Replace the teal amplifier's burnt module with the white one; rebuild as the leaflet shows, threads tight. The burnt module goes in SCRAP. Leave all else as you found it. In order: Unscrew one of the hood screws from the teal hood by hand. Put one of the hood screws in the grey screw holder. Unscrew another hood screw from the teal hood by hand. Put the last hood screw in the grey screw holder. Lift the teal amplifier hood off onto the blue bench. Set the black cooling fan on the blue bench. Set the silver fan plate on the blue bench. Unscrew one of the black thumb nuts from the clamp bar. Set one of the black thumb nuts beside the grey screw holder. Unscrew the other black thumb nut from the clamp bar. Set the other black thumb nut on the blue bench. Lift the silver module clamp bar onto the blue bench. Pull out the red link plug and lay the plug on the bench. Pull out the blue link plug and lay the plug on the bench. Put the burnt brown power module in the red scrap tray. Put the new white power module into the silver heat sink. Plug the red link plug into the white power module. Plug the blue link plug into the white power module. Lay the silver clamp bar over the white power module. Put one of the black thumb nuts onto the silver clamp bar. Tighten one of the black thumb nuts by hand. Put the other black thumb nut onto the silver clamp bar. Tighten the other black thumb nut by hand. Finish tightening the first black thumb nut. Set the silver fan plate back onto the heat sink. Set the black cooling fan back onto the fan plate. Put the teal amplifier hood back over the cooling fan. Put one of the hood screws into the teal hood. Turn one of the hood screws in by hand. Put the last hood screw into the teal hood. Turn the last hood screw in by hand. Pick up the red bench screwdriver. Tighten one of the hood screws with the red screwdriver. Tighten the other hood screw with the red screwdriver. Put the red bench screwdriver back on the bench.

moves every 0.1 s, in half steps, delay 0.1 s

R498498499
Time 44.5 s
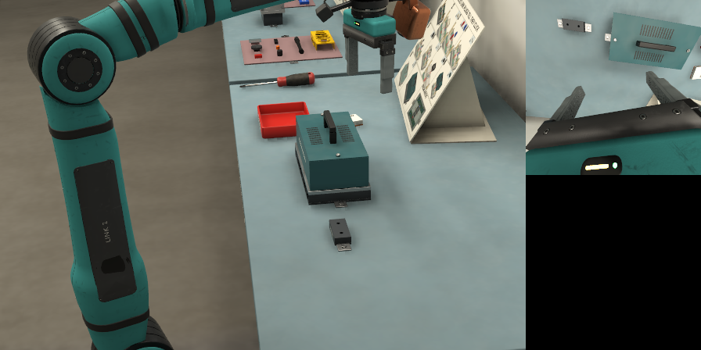C526 R540640623500600500458500591110

B502504500
B506515500
B511530500
B517545500
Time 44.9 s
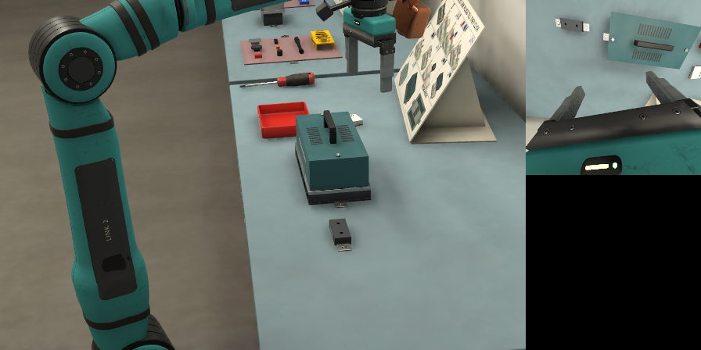C526 R540640626500600500458500591110

B520554500
B522558500
B521556500
B519549500
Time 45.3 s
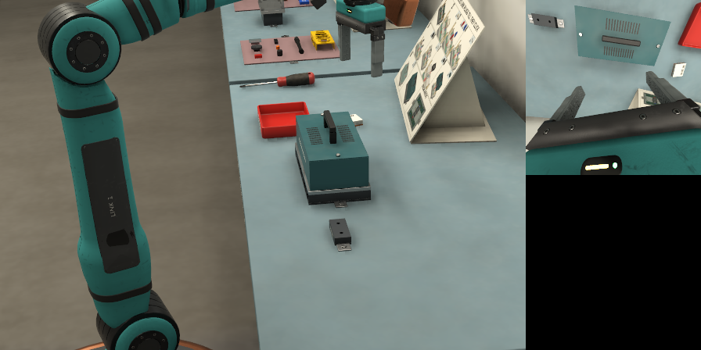C526 R538640649500600500458500591110

B515538500
B509523500
hold
hold
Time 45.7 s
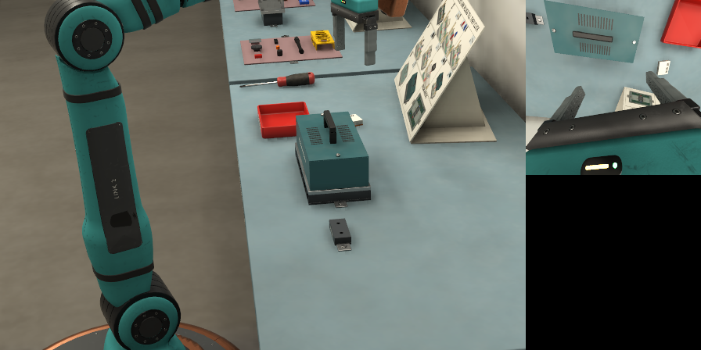C526 R537641664500600500458500591110

hold
hold
hold
hold
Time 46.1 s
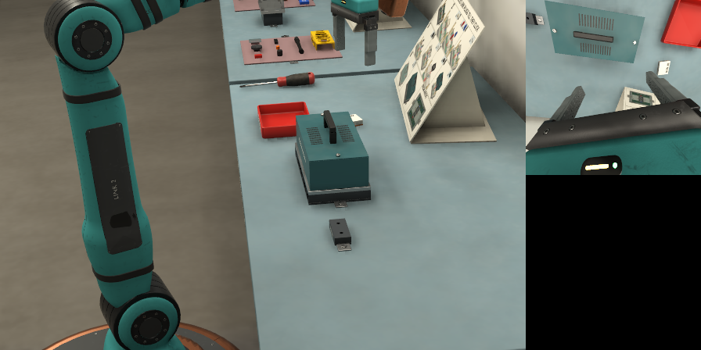C526 R537640663500600500458500591110

hold
R492496503500512500500
R485496509500530500460
R479502513500564500460
R479510513500596500460
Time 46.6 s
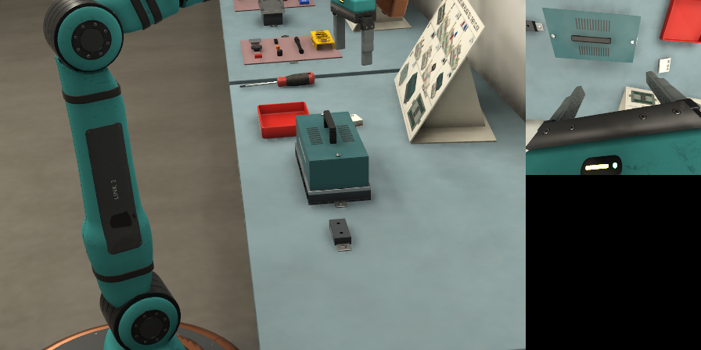C526 R536640664500600500468500595110

R479520513500618500500
R478526514500626500500
R475530517500626500460
R472532518500628500460
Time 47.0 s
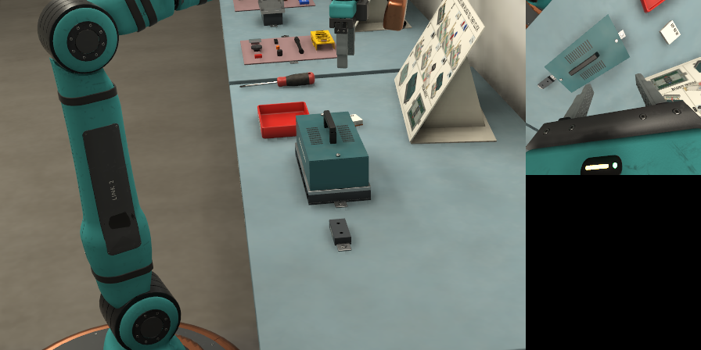C526 R533644666500600500535500594065

R470534518500628500460
R472536518500630500500
R472536518500628500500
R474536519500628500500
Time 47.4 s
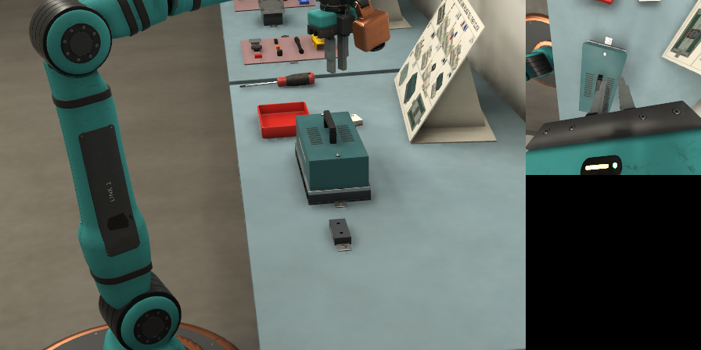C526 R528650670500600500590500543017

R475534517500628500500
R476532516500628500500
R479530513500622500500
R480528511500610500500
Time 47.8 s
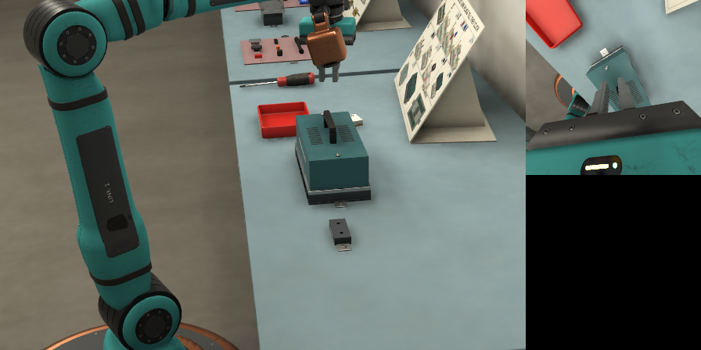C526 R524657673501600500595500468017

R483530510500574500500
R486532507500538500500
R491526505
R493518501
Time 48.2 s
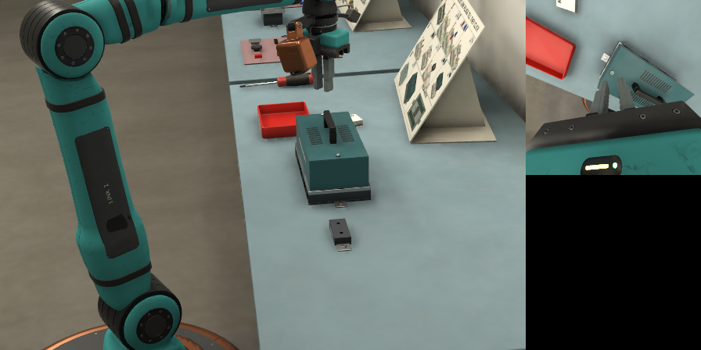C526 R522662675501600500573499432017

hold
hold
hold
hold
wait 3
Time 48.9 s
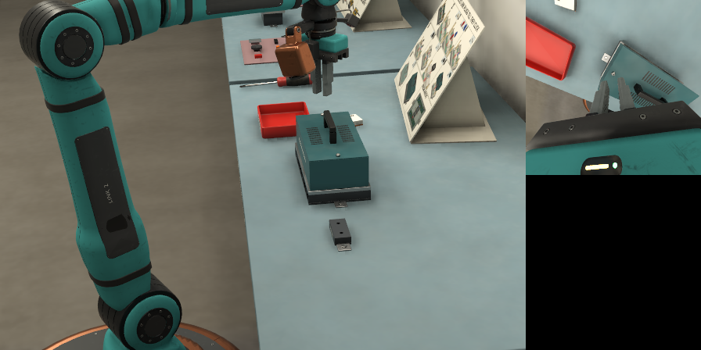C526 R521664675500600500574500432017

R498496499
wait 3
R498512499502500501500
R498528499
R496542498
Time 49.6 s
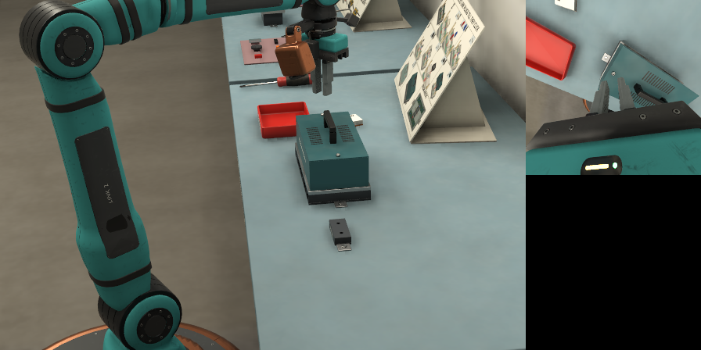C526 R521664675500600500574500432017

R496546498
R498542499
R498536499
R498522499
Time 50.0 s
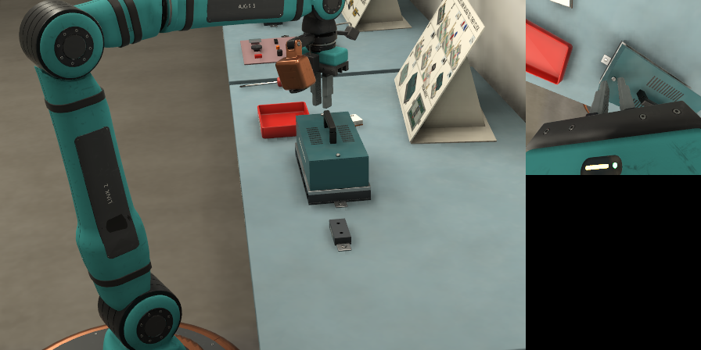C526 R521672675500600500574500432017

hold
hold
hold
hold
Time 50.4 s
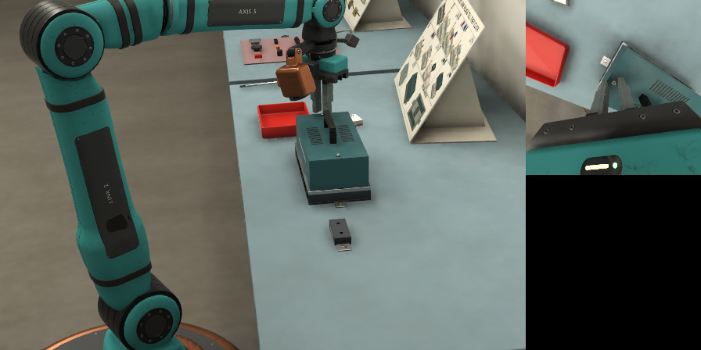C526 R521675675500600501574500432017

R501502498
R501506498
R501510498
R498510499
R498510499
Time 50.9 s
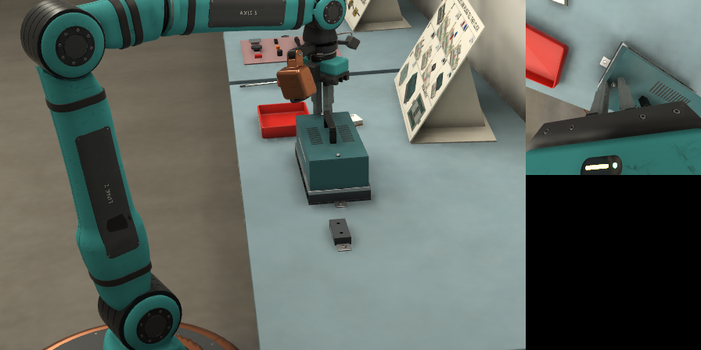C526 R521676675500600500574500432017

R498498499
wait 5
R498498499498500499500
R498498499498500499483
hold
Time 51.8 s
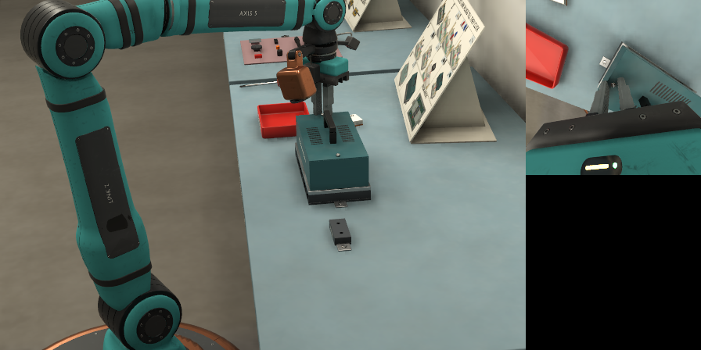C526 R521676675500600500574500432017

hold
hold
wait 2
R498498499500454500500
R498496499500408500500
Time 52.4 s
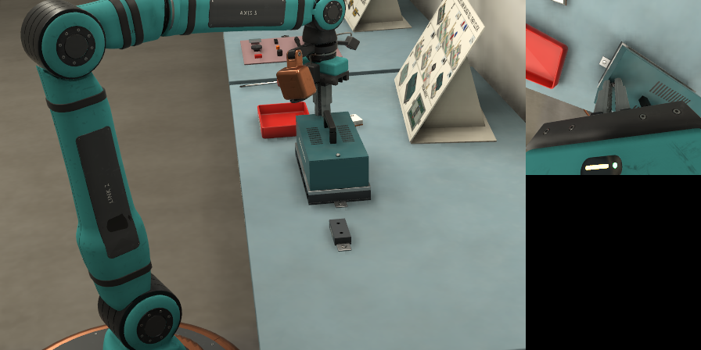C526 R521676675500600500574499432008

R498496499499372502500
R498496499499364502500
R498496499500362500500
R498496499502362501500
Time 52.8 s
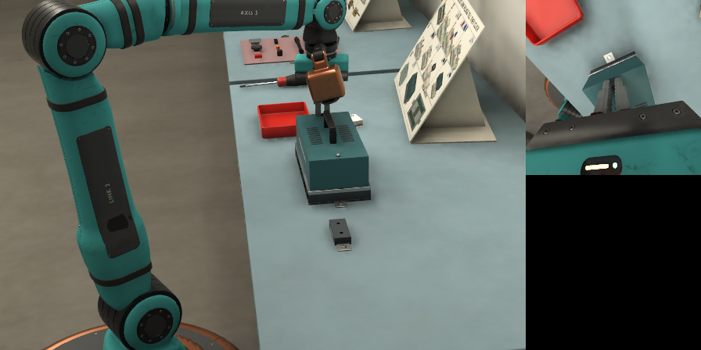C526 R521676675499600499600501498008

R498496499502362501500
R500496500500364500500
R500496500501362498500
R500496500503362499500
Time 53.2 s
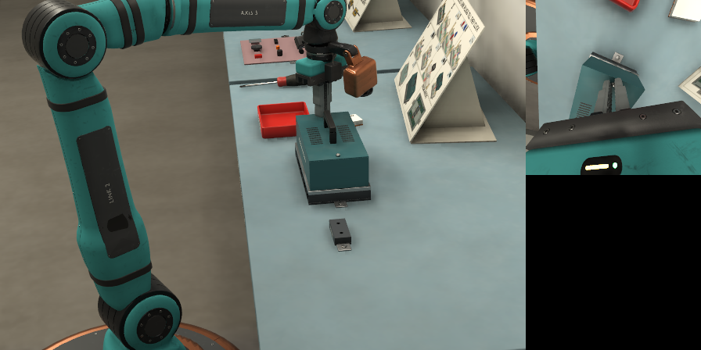C526 R521676675499600499569501572008

R500496500502362501500
R500498500502364501500
R500498500500364500500
R500496500502362501500
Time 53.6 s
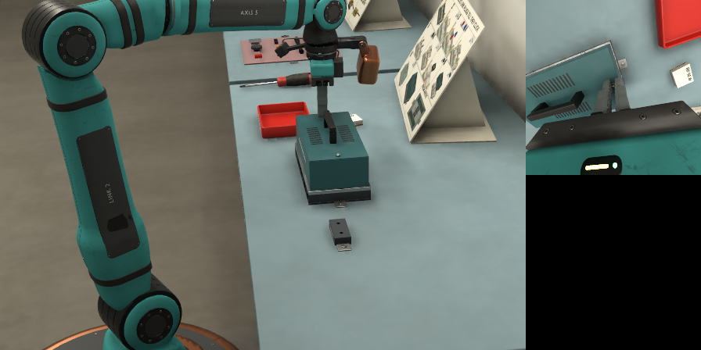C526 R521676675499600499494501600008

R500498500502362501500
R499498502502362501500
R499498502502364501500
R499498502502362501500
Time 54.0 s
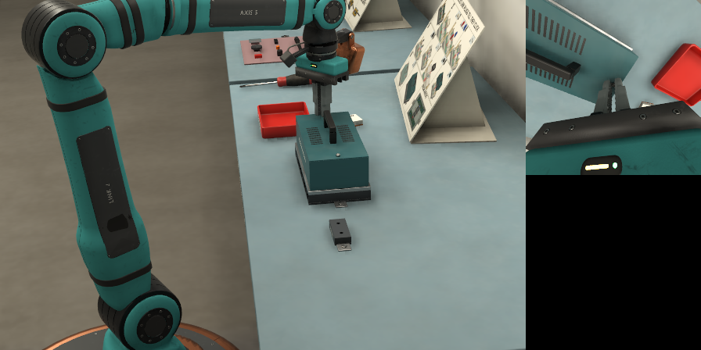C526 R521676675500600499422501563008

R499498502502362501500
R499498502502362501500
R499498502502364501500
R499498502501364503500
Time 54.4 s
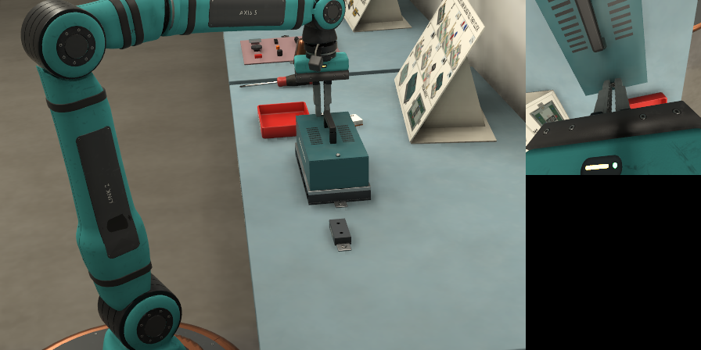C526 R521676675500600499401500486008

R497498501501362503500
R497498501499362502500
R497498501500362500500
R497496501500362500500
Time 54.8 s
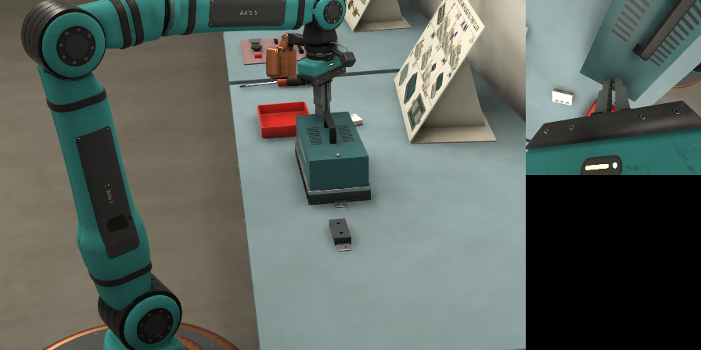C526 R521676675500600499443500418008

R497498501499362502500
R497498501499370502500
R497498501499408502500
hold
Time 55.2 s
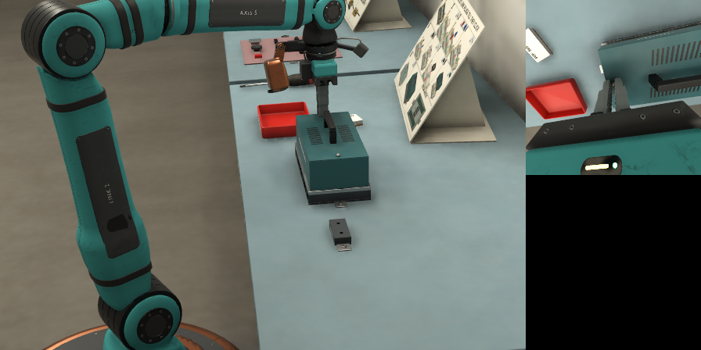C526 R521676675500600499520499402008

hold
hold
hold
R498498499500500500500
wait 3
R498498499500500500510
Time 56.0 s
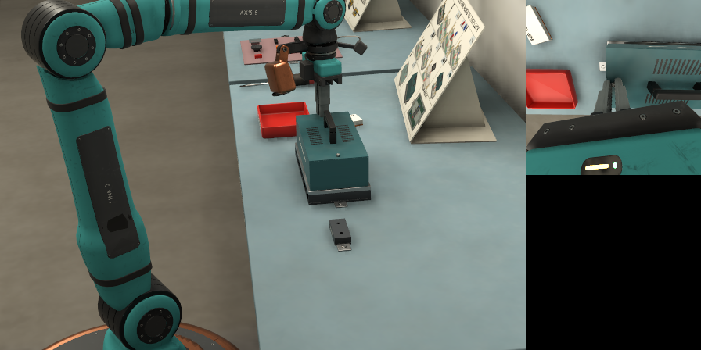C526 R521676675500600499532499405008

hold
hold
hold
R498498499500518500500
R498498499503560499500
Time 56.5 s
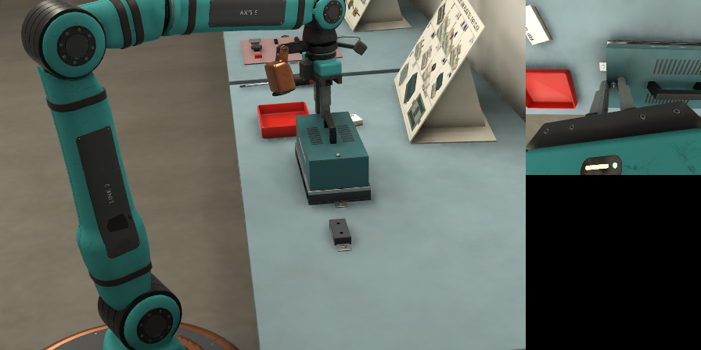C526 R521676675500600499532499405018

R498498499501604498500
R498496499501630498500
R498496499500638500500
R498498499500638500500
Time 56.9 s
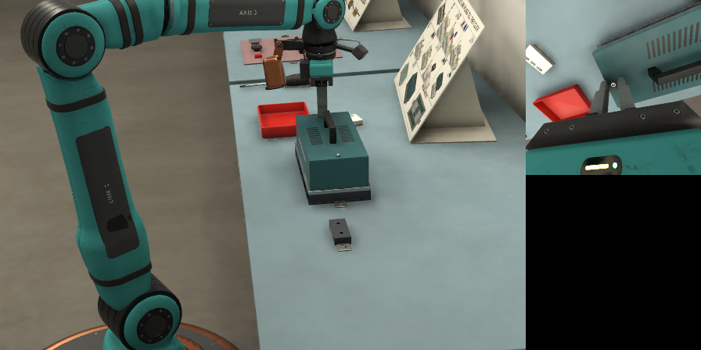C526 R521676675500600499484499401018

R498498499501638498500
R498498499501638498500
R498498499501638498500
R498498499501638498500
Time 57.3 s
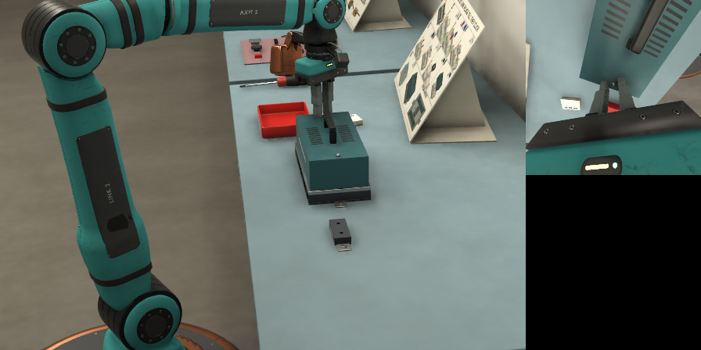C526 R521676675500600499416499445018

R498498499501636498500
R498498499501636498500
R498498499501636498500
R499498497501638498500
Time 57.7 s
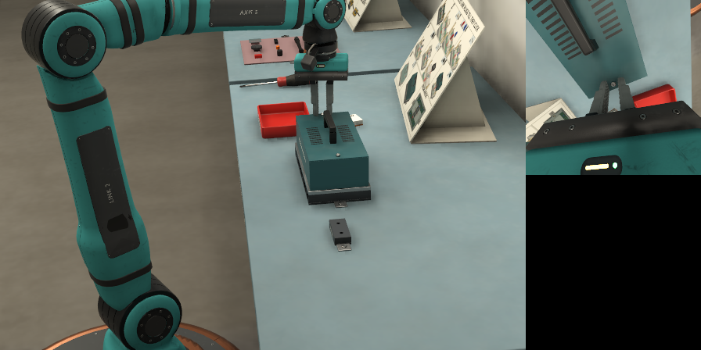C526 R521676675500600499403500524018

R498498499501638498500
R498498499501638498500
R498498499501638498500
R498498499500638500500
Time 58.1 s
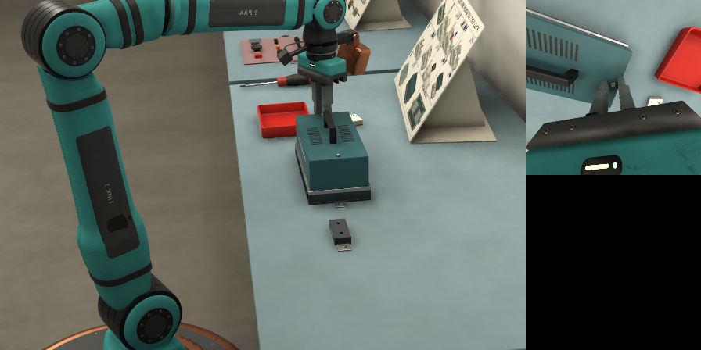C526 R521676675500600500452500588018

R498498499500638500500
R498498499500638500500
R498498499498638499500
R498496499498636499500
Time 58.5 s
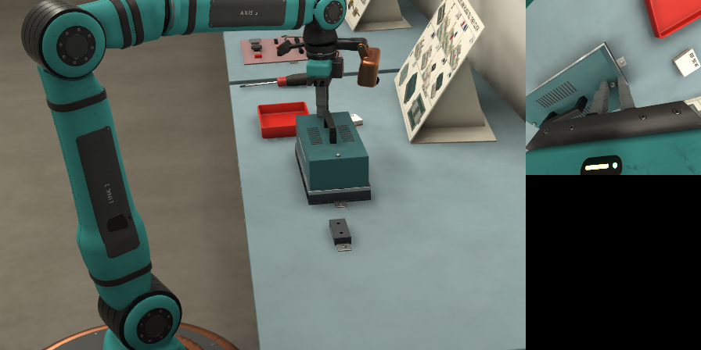C526 R521676675500600500532500595018

R498498499498636499500
R498498499501636498500
R498498499501622498500
R498498499500578500500
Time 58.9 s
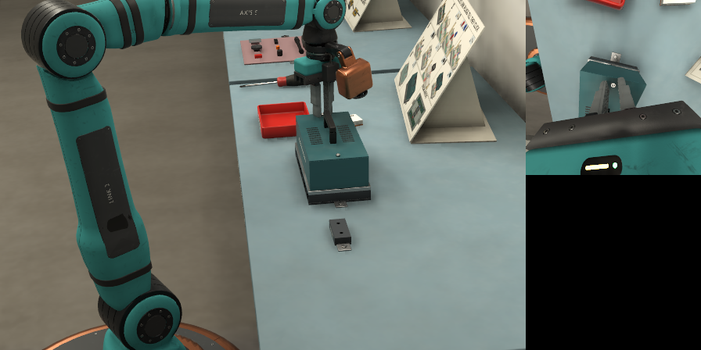C526 R521676675500600500591500541018

R500498500500536500500
hold
hold
hold
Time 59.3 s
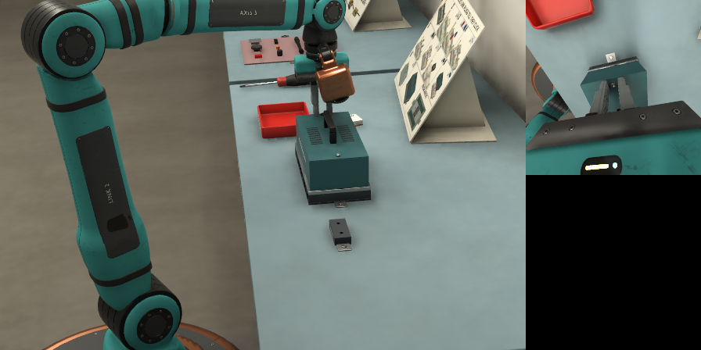C526 R521676675500600500600500507018

R499498497500498500482
hold
hold
hold
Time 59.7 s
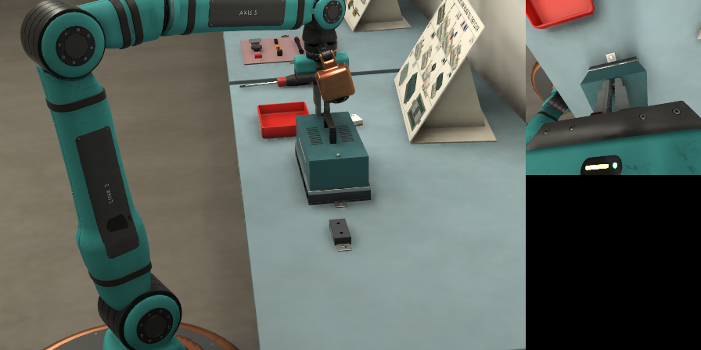C526 R521676675500600500600500508007

R498498499500484500500
R498498499500442500500
R498498499500398500500
R498498499500370500500
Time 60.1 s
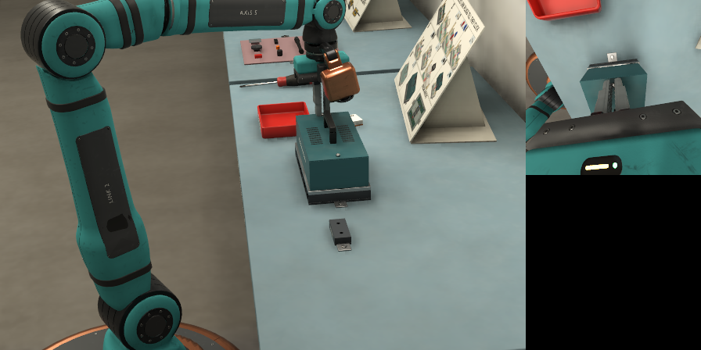C526 R521676675500600500597500526007

R499498497500364500500
R499498497500362500500
R501498498500362500500
R500498500500362500500
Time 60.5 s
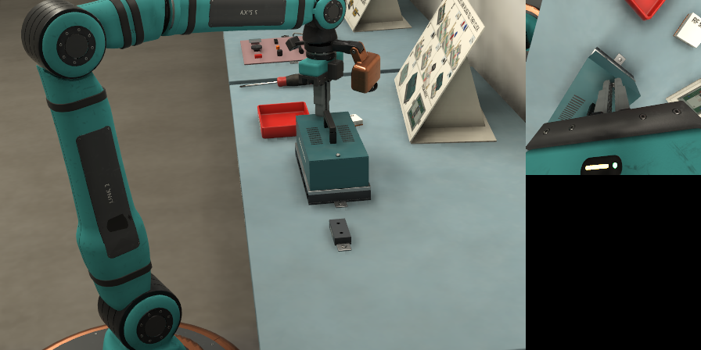C526 R521676675499600499548501588007

R500498500500364500500
R500498500503364499500
R500498500502362501500
R500498500502362501500
